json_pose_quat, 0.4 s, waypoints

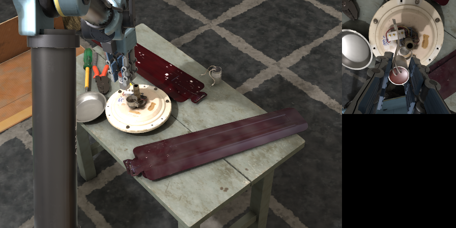R 235 724 659, 2 1 -100, 89 -46 1, 26. Camera 506 -399 1643, -9 70 -71, 100 9 -4
{"arm": {"position": [0.235, 0.724, 0.659], "rotation": [0.001, 0.854, 0.521, 0.009], "gripper": 0.026}}

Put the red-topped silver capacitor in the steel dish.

{"arm": {"position": [0.115, 0.728, 0.598], "rotation": [0.002, 0.848, 0.523, 0.088], "gripper": 0.000}}
